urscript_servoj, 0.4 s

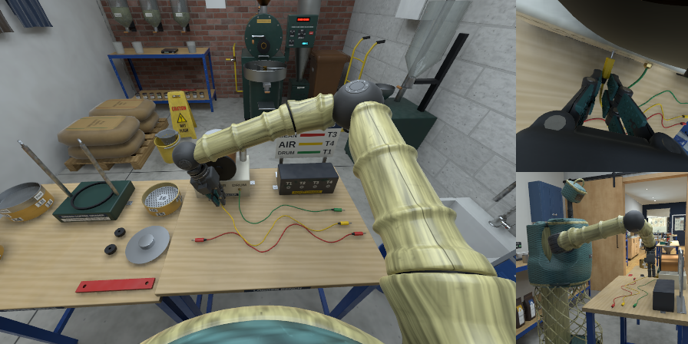R joints 105 11 69 103 96 86 -90, 645 92 63, 7 -29 -95, -4 -96 29, 13. Torso joints 618. Base. Camera 134 -8 635, 75 -7 -66, -10 -100 0
servoj([1.8272, 0.1983, 1.2047, 1.8042, 1.6730, 1.5092, -1.5668])
rq_move(226)
set_torso([0.618])
set_base([0.000, 0.000, 0.0000])

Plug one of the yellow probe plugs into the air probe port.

servoj([1.8262, 0.1987, 1.2026, 1.7912, 1.6691, 1.5077, -1.5802])
rq_move(255)
